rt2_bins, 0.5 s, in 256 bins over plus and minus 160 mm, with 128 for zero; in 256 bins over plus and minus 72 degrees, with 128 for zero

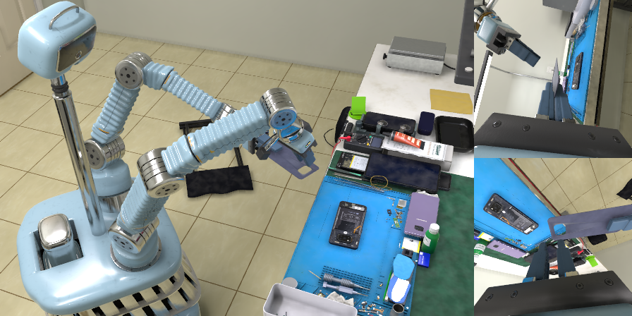R 503 -407 181, 45 12 -89, -28 96 -1, 19. L 485 -276 121, 28 -96 0, -1 -1 -100, 5. Camera -70 -1319 1040, 30 72 -63, 91 -40 -3

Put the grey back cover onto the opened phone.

0 133 129 115 129 128 128 204 128 128 128 128 128 128 255
